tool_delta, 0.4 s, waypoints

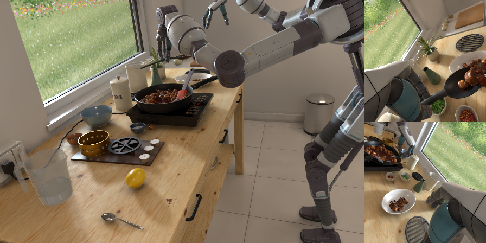R 197 247 1906, 1 100 0, -96 1 -28, 119, tips 21 -14 152, 30 130 154, 6 130 155. L -121 341 1529, -5 100 -2, 42 0 -91, 13, tips 20 -38 153, 29 -71 154, 5 -73 154. Base. Camera 1461, -4 43 90, 100 10 0

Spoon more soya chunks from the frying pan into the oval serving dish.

R500500500500500500500t500500500i500500500m500500500 L595404590497498491487t504484495i500514495m501504499 B500500500
